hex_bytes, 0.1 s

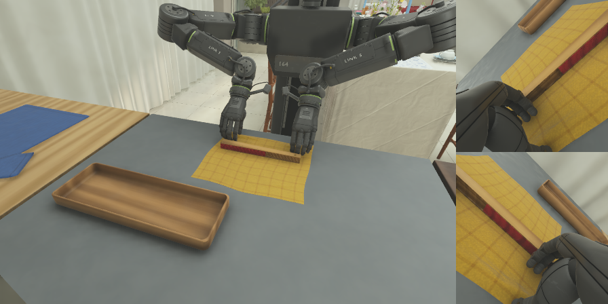R 28 390 687, -1 100 -2, -36 -3 -93, 42, tips 12 11 105, 18 66 106, 3 66 105, -11 66 102, -23 68 92. L 199 390 621, -1 100 -3, 36 3 93, 41, tips 12 -12 104, 18 -66 105, 3 -66 105, -10 -66 102, -23 -68 92. Base. Camera 403, 0 55 83, 100 0 0

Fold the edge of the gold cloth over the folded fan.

8008008008008008007D1800800800800800800800800800800800800800800800800800800800800800A6B80A7A67E88008137F880081C7F4800800800800800800800800800
